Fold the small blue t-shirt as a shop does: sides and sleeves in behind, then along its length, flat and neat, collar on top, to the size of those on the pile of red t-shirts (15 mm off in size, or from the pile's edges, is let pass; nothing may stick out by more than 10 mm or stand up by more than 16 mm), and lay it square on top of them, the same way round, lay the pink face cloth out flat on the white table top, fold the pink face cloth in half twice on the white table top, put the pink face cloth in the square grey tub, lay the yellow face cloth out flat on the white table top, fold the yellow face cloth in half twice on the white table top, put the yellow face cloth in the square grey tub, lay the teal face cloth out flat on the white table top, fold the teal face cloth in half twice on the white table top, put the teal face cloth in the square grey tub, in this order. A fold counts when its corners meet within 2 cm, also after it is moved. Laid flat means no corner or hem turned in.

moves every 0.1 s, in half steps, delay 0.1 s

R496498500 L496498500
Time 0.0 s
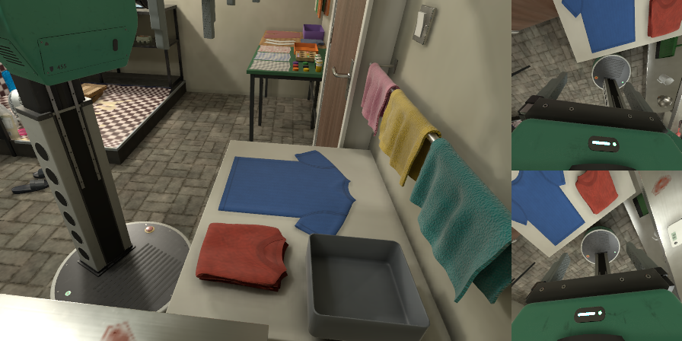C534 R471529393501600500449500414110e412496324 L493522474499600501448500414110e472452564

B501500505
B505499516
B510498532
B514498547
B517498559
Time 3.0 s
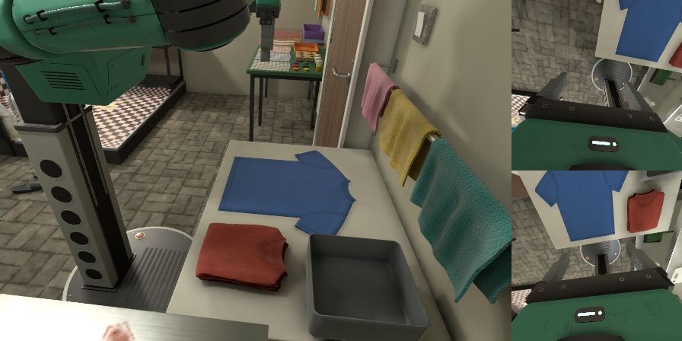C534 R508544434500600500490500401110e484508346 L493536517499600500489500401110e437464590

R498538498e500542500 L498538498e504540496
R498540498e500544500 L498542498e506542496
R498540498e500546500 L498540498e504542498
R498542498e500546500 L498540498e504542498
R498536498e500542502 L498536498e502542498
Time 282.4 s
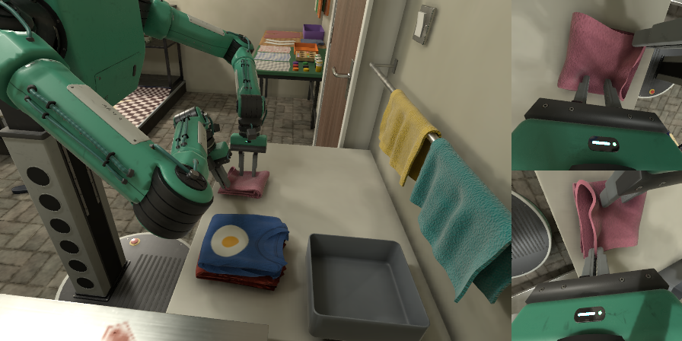C534 R483638432542591496590458491004e470579343 L497641450497596474401500511028e484567554

hold
R498498498
R498496498
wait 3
R498500498500500506500
R498500498501500516500
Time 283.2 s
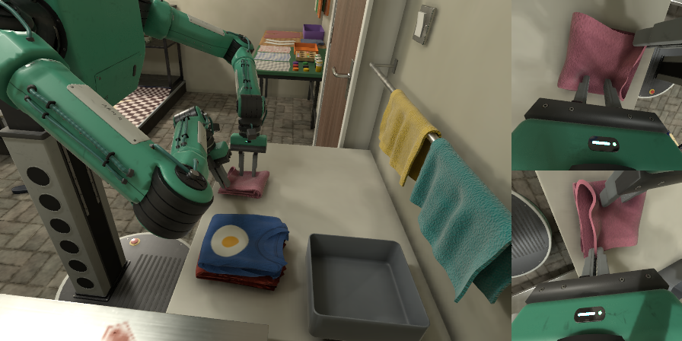C534 R483637432541591496591459491004e470579343 L497641450497596474401500511028e484567554

R500500500501500522500
R500502500503500528500
R500504498503500532500
R500506498504500534500e504488494
R500506498504500534500
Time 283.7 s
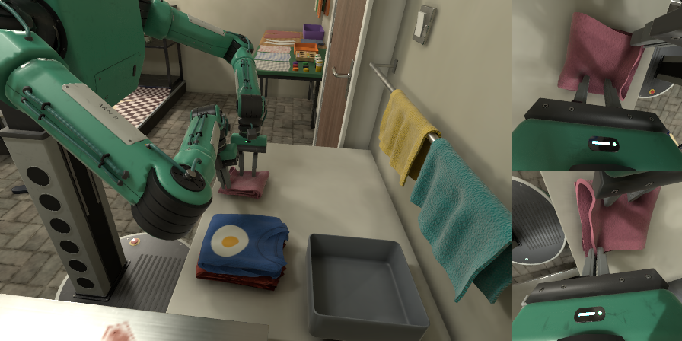C534 R483638432519598498598481490004e470578341 L497641450497596474401500511028e484567554

R498506500504500534500
R496506500504500534500
R498506500503500530500
R498506500503500526500
R496506500503500520500
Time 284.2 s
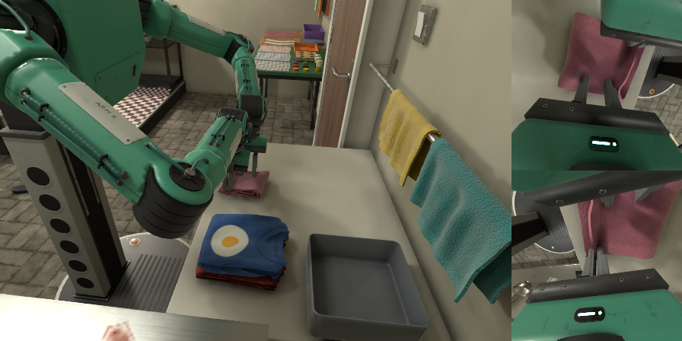C534 R483640432490599501599510490004e470577341 L497641450497596474401500511028e484567554

R496506498501500512500
hold
hold
hold
R492502498500500498510
R488502501500500500522
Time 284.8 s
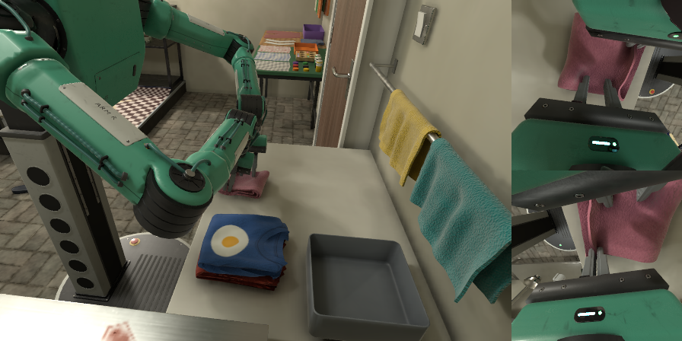C534 R483640432482598502598518490004e470577341 L497641450497596474401500511028e484567554

R484500501
R486498501498500498510
R486500499 L500492500
R488500499 L500480500
R490500498 L500468500
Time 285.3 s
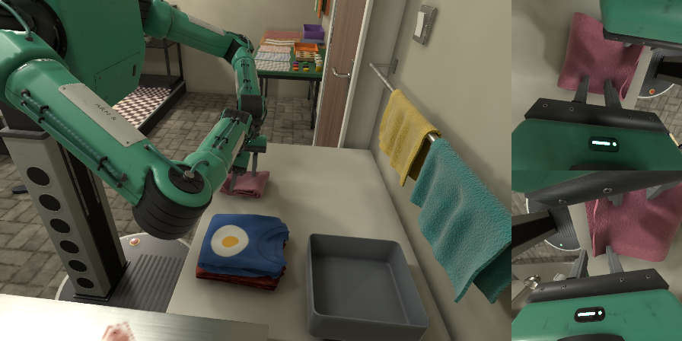C534 R480640432483598502598517490036e470578341 L497641450497596474401500511028e484566554

L500462498
L502464498
R498502500500500500500 L506470498498500500495
L516474489496500500500
L529478481492500500496
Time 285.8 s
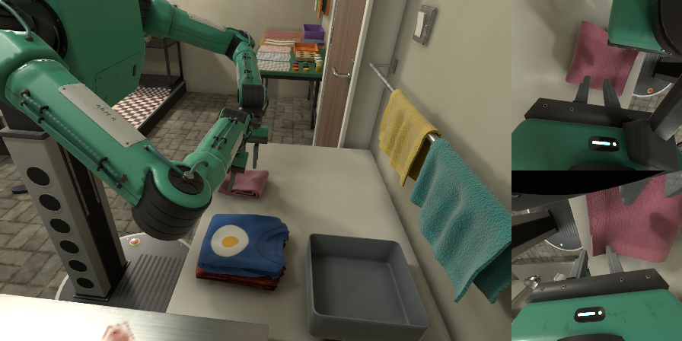C534 R479640432483598502598518490036e469578341 L498633450497596473401500510023e485563555

R498500498 L539482472490500500500
L543488468490500500500
L537498466492500500500e515502475
L529510469492500500494e511506475
L517524475494500500500
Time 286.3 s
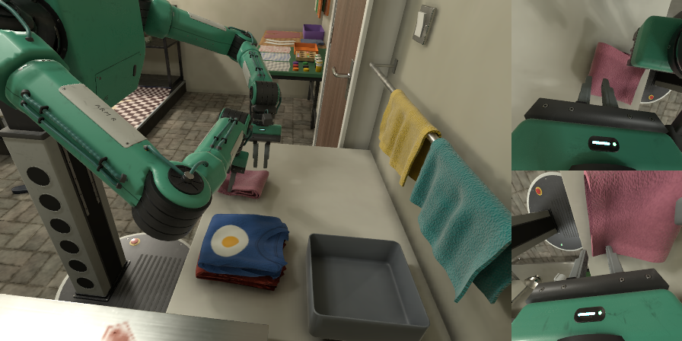C534 R479640432482598502598518490036e469578341 L507629443496594466401500510019e488563551

L509532484496500500500
L502536492
L500532498
L498528500
L498522500
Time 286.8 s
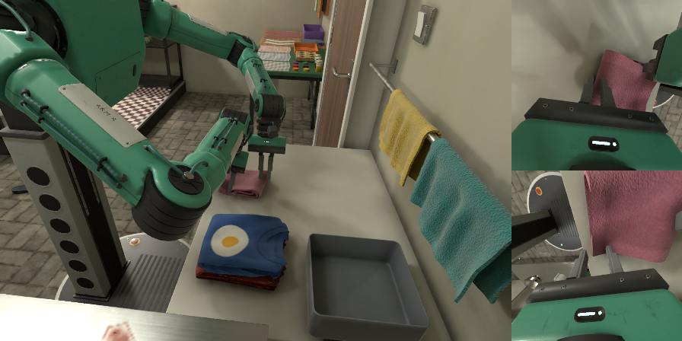C534 R479640432482598502598518490036e469578341 L510637440496593463401500511013e488567547

L498514500
hold
L498500500498500500497
L498500500498500500509
hold
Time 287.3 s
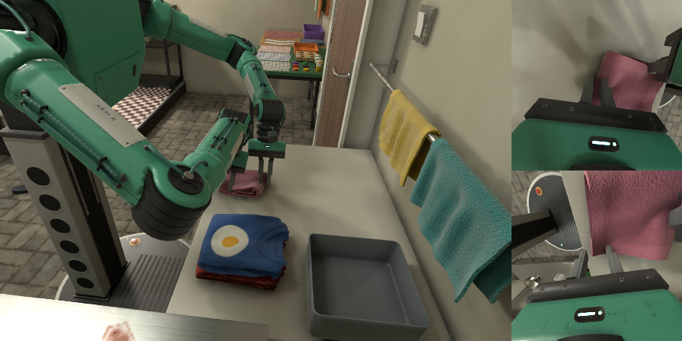C534 R479640432482598502598518490036e469578341 L510641440496593463401500511011e487569547

hold
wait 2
R498496500 L498488498
R498488500 L498474498
R498482498 L498464498
R498478498500500498500 L498460500
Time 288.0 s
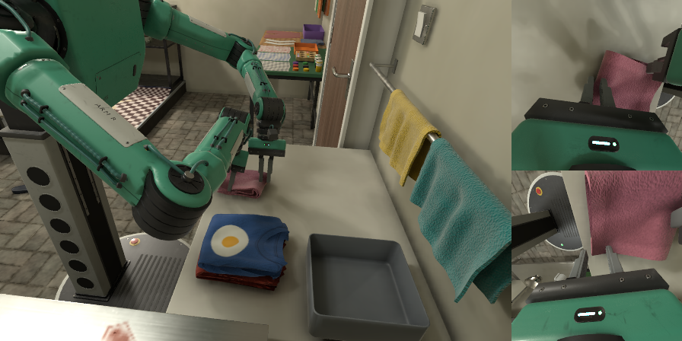C534 R479639432482598502598518490036e470578341 L510638440495592462401500511013e487568548

R500472500500500494500 L498462502502500498500
R502468500500500492500 L498466504504500498511
R502468500498500494500 L498468510508500500500
R504470498498500494507 L499468516508500500514
R506474500500500494500 L499470526508500500500e505472514
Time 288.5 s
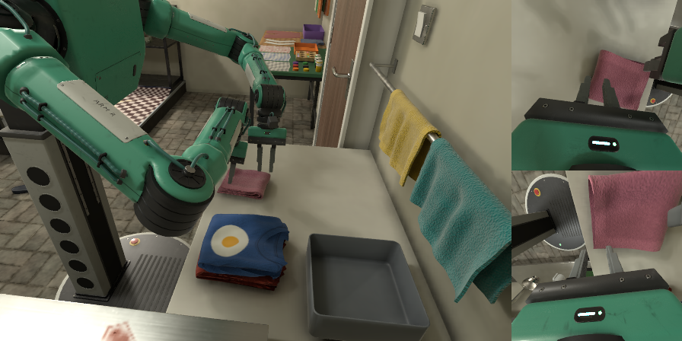C534 R480632432487599501599513490036e471575340 L510629441496594465401500510024e489563549

R508478500500500494500 L500472538508500500507
R514480501500500496500 L498474548510500500500
R520482501500500496508 L498476554510500500506
R524486501500500496500 L501482558508500500500
R526488501500500496500 L501486560508500500500
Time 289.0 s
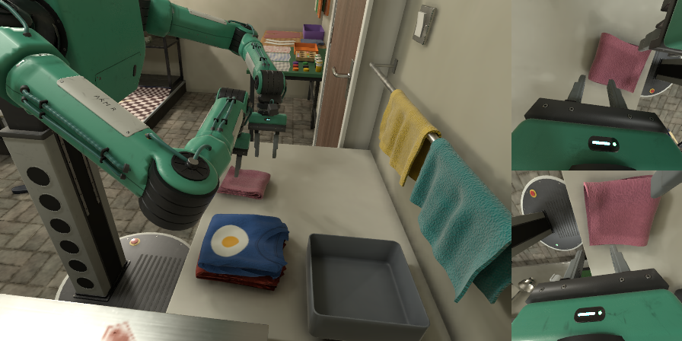C534 R483626432491600501599509490051e473572340 L511622451497596473401500510042e488556555

R528490503500500496500 L499490560508500500500
R526492501500500496504 L499492558506500500508
R522496501 L500494552504500500500
R518498501500500498500 L500496542504500500500
R512498499 L499498522
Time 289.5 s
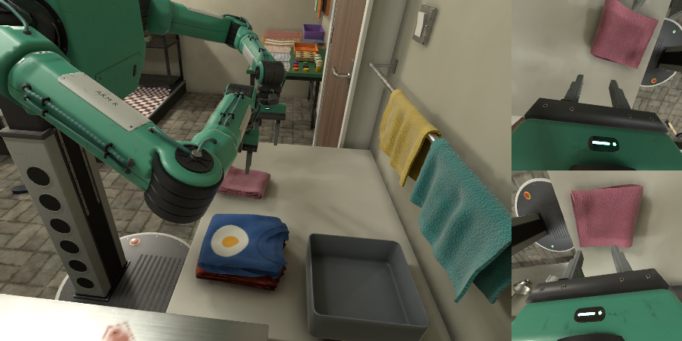C534 R490624433494600500599506490055e475569341 L511620465497597477401500510050e482552566

L498498506
L498498498e506492496
Le506492496
hold
hold
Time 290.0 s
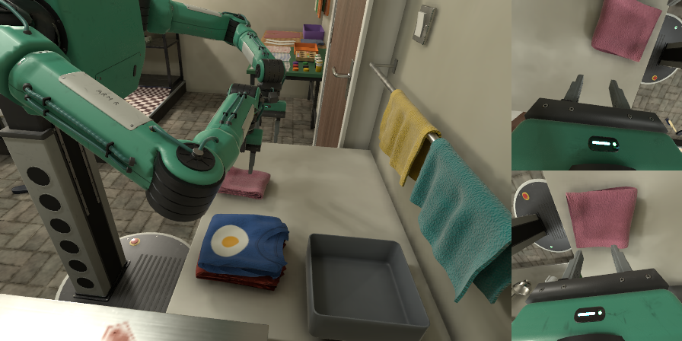C534 R492624433494600500599506490055e475569342 L511620470497598479401500511050e481551567

hold
R510500506500502502500
R525502511500504506500
R537504516502506508500
R541506520502506510500e513496529
R541512520503506512500
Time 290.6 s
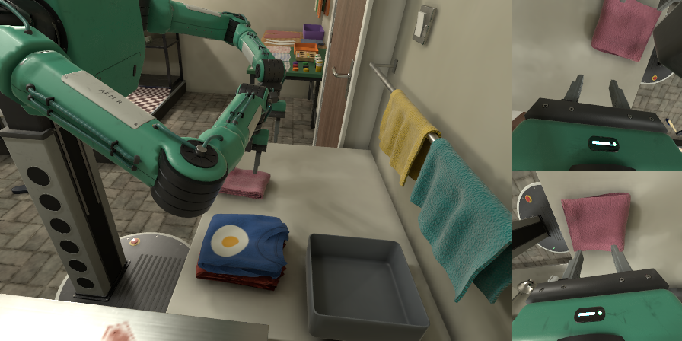C534 R497625435491600501599509487055e476569345 L511620470497598479401500510050e481551567

R539514518503506512500
R531520515503508514500
R523522511503508512500
R512528505500506508500
R506532502500504504500
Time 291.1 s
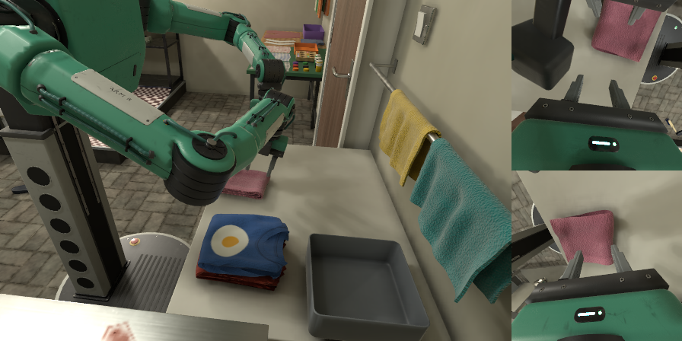C534 R506629440479598504596522482055e479571353 L511620470497598479401500510050e481551567

R502538500
R500540500502500502497
R500538500
R500530500
R498518498
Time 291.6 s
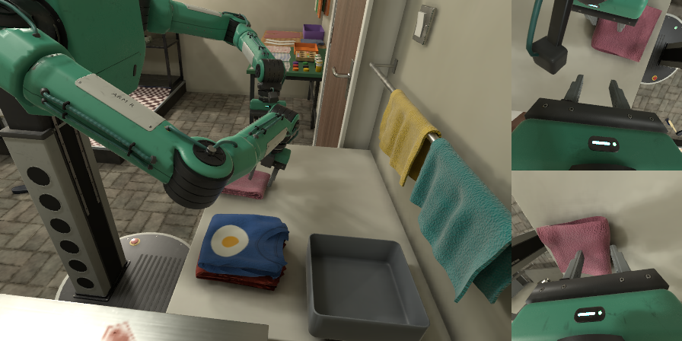C534 R508639440476597505595525480052e477575356 L511620470497598479401500510050e481550567

hold
hold
hold
R496500498500500504494
R492500498500500508490
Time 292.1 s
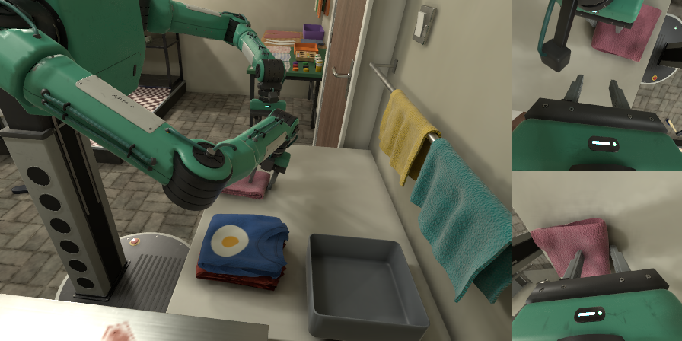C534 R508642441476597505595525480052e477576356 L511620470497598479401500510050e481550567

R490500500502502510490
R490500500502500510490
R490500500502500510500
R490498500502500510497
R490500500502500510500
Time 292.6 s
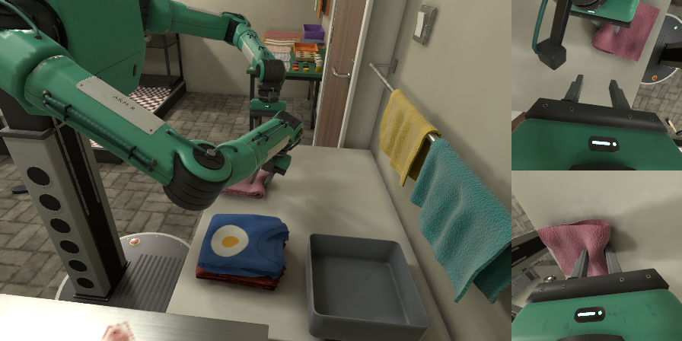C534 R506642441467594507592534480029e476578358 L511620470497598479401500510050e481551567

R492500500502500510500
R492500500500500508500
hold
hold
R492502500502500506494
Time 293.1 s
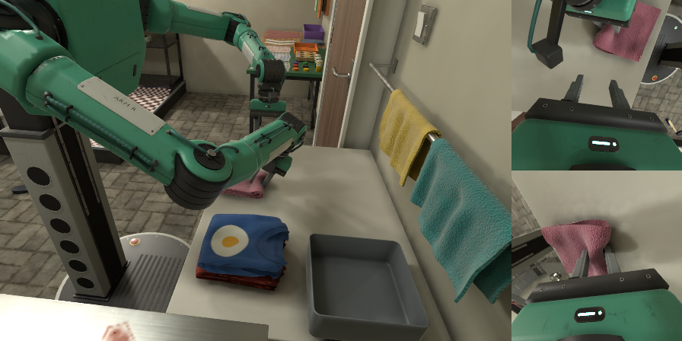C534 R505641441462592507590539481030e476578359 L511620470497598479401500510050e481550567

R490502500505500512490
R492500500505500514500
R492498500503500514492
R492498500500500510500
R492496498500500506491
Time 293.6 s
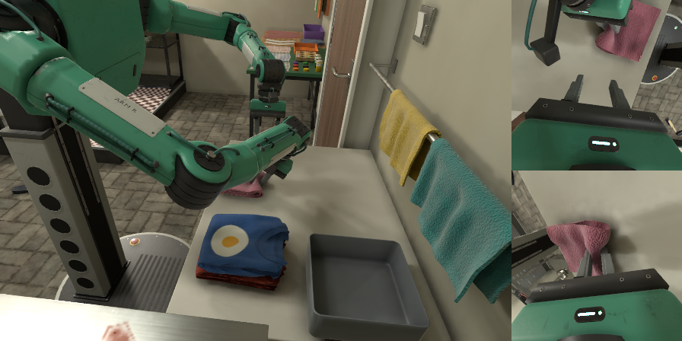C534 R504642441452587510585549482017e476580361 L511620470497598479401500510050e481551567

R494496498502500502491
R494498498502500500493
R496498500500500500493
R498498500500500500493
hold
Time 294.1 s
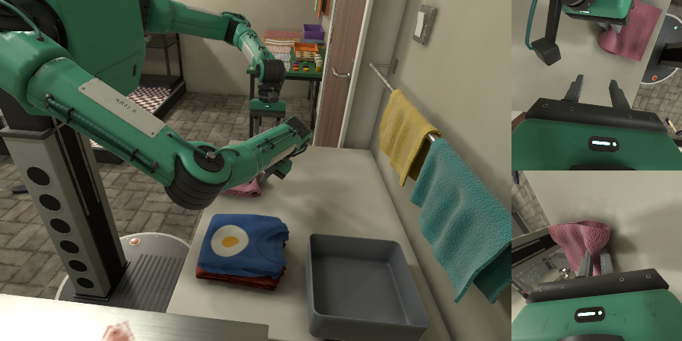C534 R503641442451586510584550482015e476580361 L511620470497598479401500510050e481550567

hold
R496486498500500498500e506490496
R494472498e508484492
R494462498500500496500
R494460498498500496500
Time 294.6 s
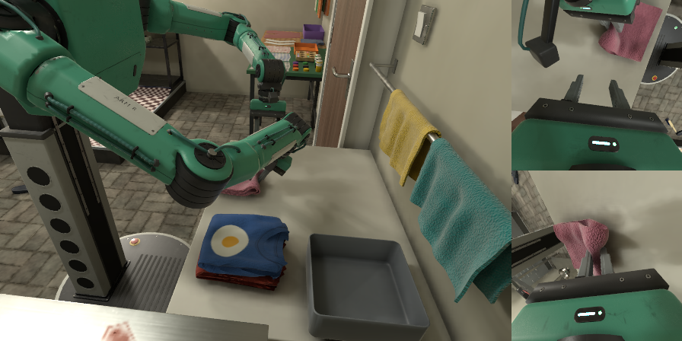C534 R503637442452587510585550482014e477578360 L511620470497598479401500510050e481551567

R496456498498502496500
R498452498500504496500
R500448496500504494500
R502446494498506494500
R504446492498506492500
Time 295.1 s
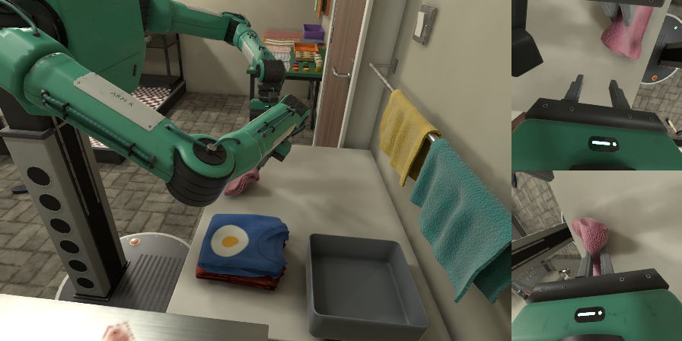C534 R502627441455589510587546480014e478574356 L511620470497598479401500510050e481551567

R506446490498508492500
R507450488498510494500
R509454486498512494500
R513460483498514494500e505476482
R519462481498514494500e505474482
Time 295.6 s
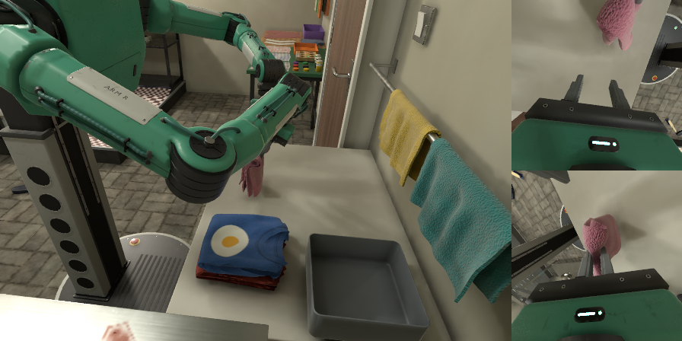C534 R505613438462592512587539471014e479568351 L511620470497598479401500510050e481551567

R523466479498514494500
R523470477498514494500
R523474477498512494500
R521480479498510496500
R513488487500508498500
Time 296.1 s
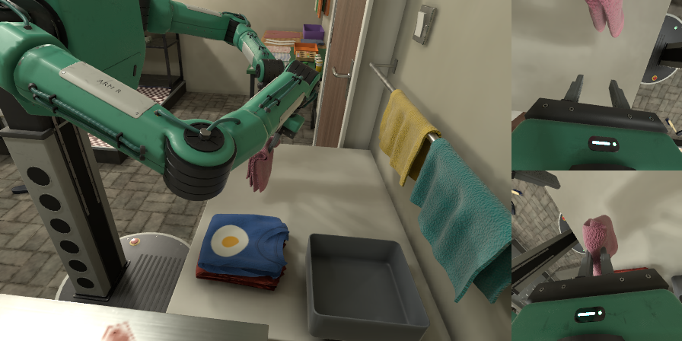C534 R511605433468594514585535461014e480563346 L511620470497598479401500510050e481551567

hold
R498498498
hold
hold
hold
